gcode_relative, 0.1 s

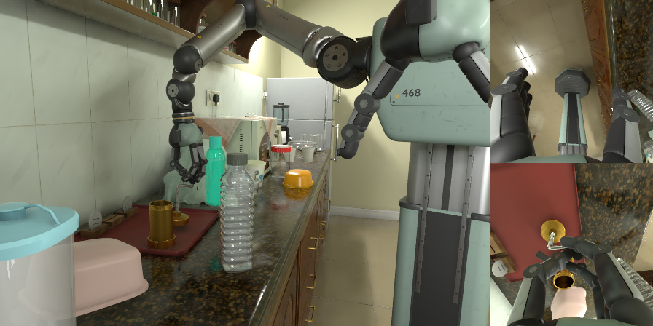R 289 -579 999, -5 7 -100, -37 92 8, 11, tips 0 -6 143, 23 -7 140, 0 22 148, -23 -5 140. L 585 62 1152, 0 0 -100, 0 -100 0, 126, tips 0 76 145, 23 -74 147, 0 -74 147, -23 -74 147. Base. Camera 964 137 1191, -78 -60 -16, -61 79 1

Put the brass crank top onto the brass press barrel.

T1 G91 G1 X1.0 Y0.4 Z17.9 A0.5 B0.0 C10.8 S0.4
